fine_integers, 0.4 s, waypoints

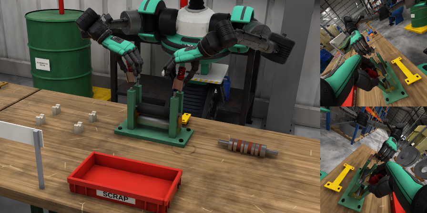R 545 -87 225, -12 21 -97, 5 98 20, 25, tips 15 28 124, 21 68 125, 4 69 125, -13 78 121, -27 83 110. L 547 90 227, -15 -18 -97, -2 98 -18, 25, tips 15 -29 124, 21 -69 125, 4 -69 125, -13 -78 122, -27 -83 109. Base. Camera 1677 408 637, -87 -30 -40, -34 94 3
54535,-8745,22474,-506,-29960,-3139,2500,1509,2849,12364,2057,6840,12492,384,6858,12539,-1299,7791,12100,-2714,8316,10959,54659,9022,22716,99,-29818,2785,2501,1466,-2890,12365,2058,-6895,12520,430,-6886,12544,-1298,-7825,12162,-2741,-8288,10921,0,0,0

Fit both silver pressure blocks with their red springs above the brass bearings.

54426,-8623,21023,-527,-29973,-3192,994,1755,5773,11205,2015,5018,11898,428,5685,12154,-1302,7785,12104,-2705,8321,10958,54549,8929,21266,158,-29817,2908,1026,1706,-5880,11174,1984,-5037,11990,470,-5783,12143,-1225,-7859,12160,-2723,-8217,10922,-4,-1,0
